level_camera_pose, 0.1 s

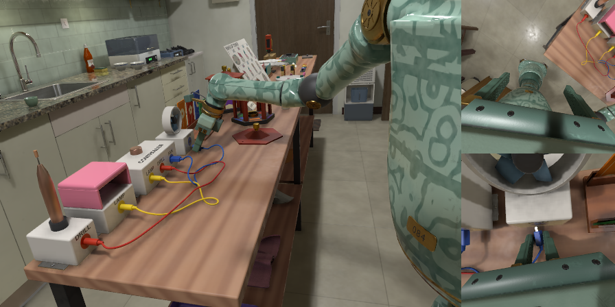R -144 388 1048, -46 88 6, 13 0 99, 21. L -21 -31 373, 0 100 0, -15 0 99, 110. Base. Camera 406, -3 37 93, 100 9 0
R464597512454588506513500599021 L495492343500600500485500599110 B500500500

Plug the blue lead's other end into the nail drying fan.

R464597512454588507513499599010
